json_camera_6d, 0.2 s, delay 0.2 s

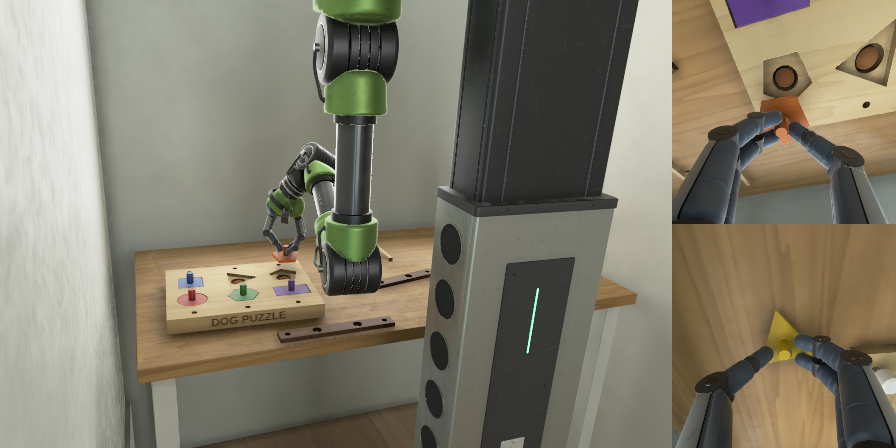R 428 44 1638, -3 95 31, 35 30 -89, 23, tips 0 -20 145, 12 20 146, -12 19 146. L -126 56 1332, -6 90 44, -100 -6 0, 6, tips 0 12 145, 12 -11 146, -12 -11 146. Base. Camera 563, 4 -95 -31
{"right": {"position": [0.428, 0.044, 1.638], "rotation": [0.936, -0.078, 0.344, 0.351, 0.300, -0.887], "gripper": 0.023, "thumb": [0.000, -0.020, 0.145], "index": [0.012, 0.020, 0.146], "middle": [-0.012, 0.019, 0.146]}, "left": {"position": [-0.126, 0.056, 1.332], "rotation": [-0.026, 0.435, -0.900, -0.998, -0.061, -0.001], "gripper": 0.006, "thumb": [0.000, 0.012, 0.145], "index": [0.012, -0.011, 0.146], "middle": [-0.012, -0.011, 0.146]}, "base": [0.000, 0.000, 0.000]}

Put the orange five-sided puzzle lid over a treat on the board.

{"right": {"position": [0.428, 0.044, 1.638], "rotation": [0.936, -0.079, 0.343, 0.351, 0.300, -0.887], "gripper": 0.023, "thumb": [0.000, -0.020, 0.145], "index": [0.012, 0.020, 0.146], "middle": [-0.012, 0.019, 0.146]}, "left": {"position": [-0.129, 0.083, 1.302], "rotation": [0.008, 0.458, -0.889, -0.998, -0.047, -0.033], "gripper": 0.000, "thumb": [0.000, 0.007, 0.143], "index": [0.012, -0.006, 0.145], "middle": [-0.012, -0.006, 0.144]}, "base": [0.000, 0.000, 0.000]}
